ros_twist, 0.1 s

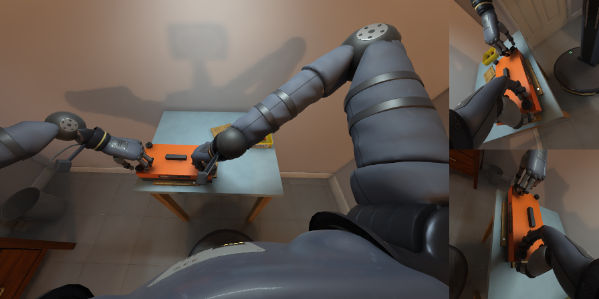R 376 -15 86, -5 -6 -100, 72 69 -8, 34, tips 15 22 125, 24 71 126, 6 71 125, -10 40 64, -22 40 57. L 444 220 86, 1 9 -100, 14 99 9, 35, tips 15 -22 125, 24 -72 125, 7 -71 125, -10 -41 63, -22 -40 57. Base. Head -14 55. Camera 120 -18 563, 56 -14 -82, -24 -97 0

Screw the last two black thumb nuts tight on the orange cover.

right_twist: {linear: {x: -0.004, y: -0.005, z: 0.006}, angular: {x: 0.02, y: -0.01, z: 0.97}}
right_gripper: {position: 0.034}
right_thumb: {thumb_x: 0.000, thumb_y: 0.000, thumb_z: 0.000}
right_index: {index_x: 0.000, index_y: 0.000, index_z: 0.000}
right_middle: {middle_x: 0.000, middle_y: 0.000, middle_z: 0.000}
right_ring: {ring_x: 0.001, ring_y: -0.005, ring_z: 0.012}
right_little: {little_x: 0.006, little_y: 0.001, little_z: 0.013}
left_twist: {linear: {x: 0.005, y: -0.002, z: 0.012}, angular: {x: 0.02, y: -0.01, z: 1.00}}
left_gripper: {position: 0.035}
left_thumb: {thumb_x: 0.000, thumb_y: 0.000, thumb_z: 0.000}
left_index: {index_x: 0.000, index_y: 0.000, index_z: 0.000}
left_middle: {middle_x: 0.000, middle_y: 0.000, middle_z: 0.000}
left_ring: {ring_x: 0.000, ring_y: 0.000, ring_z: 0.000}
left_little: {little_x: 0.000, little_y: 0.000, little_z: 0.000}
cmd_vel: {linear: {x: 0.000, y: 0.000}, angular: {z: 0.00}}
head: {pan: 0.00, tilt: 0.00}
